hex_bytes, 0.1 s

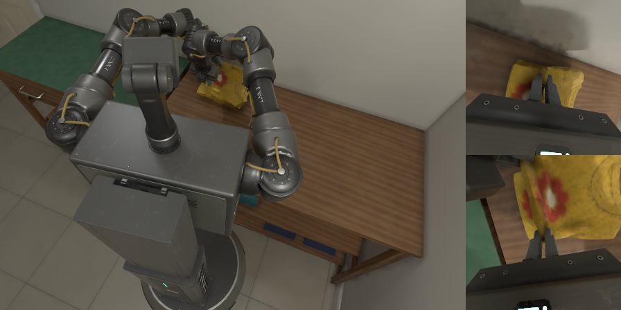R -71 840 910, 9 94 33, 93 4 -36, 8. L -26 841 1040, 46 87 17, 86 -39 -34, 8. Base. Camera 942, 4 84 54, 100 -4 0

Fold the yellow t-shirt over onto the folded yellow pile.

7F87FF806800800800EE18017F6802800800800EE3800800800
